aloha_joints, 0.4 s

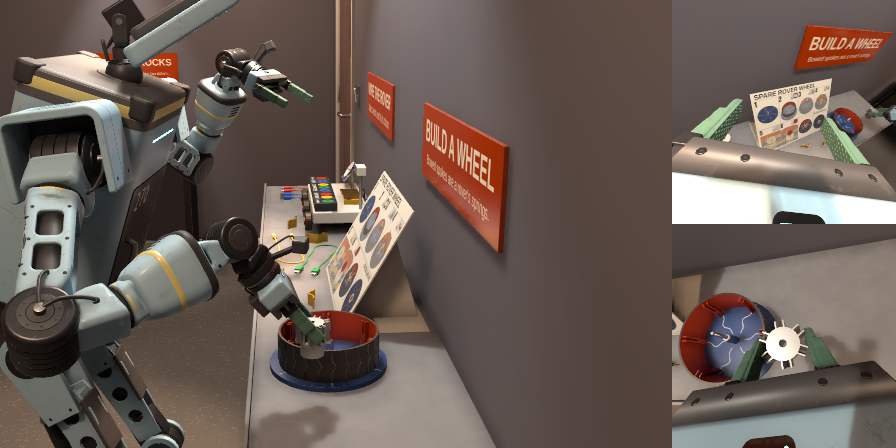R joints 26 58 -17 133 -141 73 34, 449 -306 135, 62 12 -77, 20 -98 1, 55. L joints 26 59 48 131 -85 86 3, 382 400 444, 80 -43 -42, -48 -88 0, 110. Torso joints 467. Camera 496 -1443 630, -1 96 -27, 100 1 0
[0.462, 1.037, 0.830, 2.287, -1.492, 1.501, 0.060, 1.00, 0.451, 1.011, -0.295, 2.327, -2.469, 1.275, 0.600, 0.50, 0.467]

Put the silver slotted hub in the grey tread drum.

[0.462, 1.035, 0.830, 2.286, -1.491, 1.502, 0.059, 1.00, 0.725, 0.813, -0.511, 2.290, -2.410, 1.379, 0.416, 0.41, 0.467]
